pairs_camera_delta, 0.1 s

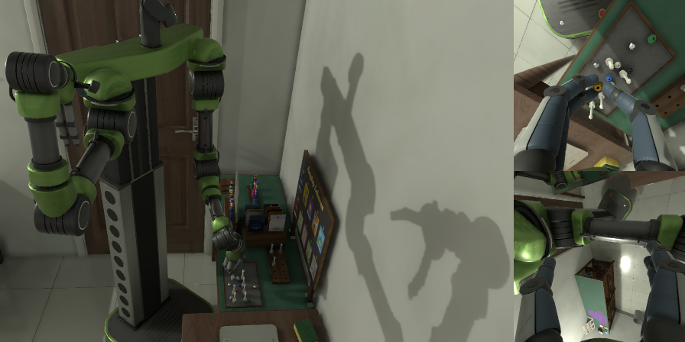R -439 -135 1007, -7 50 86, 4 87 -50, 126, tips 0 -75 146, 12 74 147, -12 74 147. L -98 414 1745, -13 80 59, 76 -30 58, 5, tips 0 12 146, 12 -10 147, -12 -10 147. Base. Camera 2165, 9 -82 -56

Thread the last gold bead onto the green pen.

R: position x=+0 y=+0 z=+0 | L: position x=+25 y=-65 z=+38 rotation rx=+4.7 ry=-5.1 rz=+0.1 grip=-5 thumb thumb_x=+0 thumb_y=-3 thumb_z=-1 index index_x=+0 index_y=+2 index_z=-1 middle middle_x=+0 middle_y=+1 middle_z=+0 | base forward=+0 left=+0 turn_left=+0.0
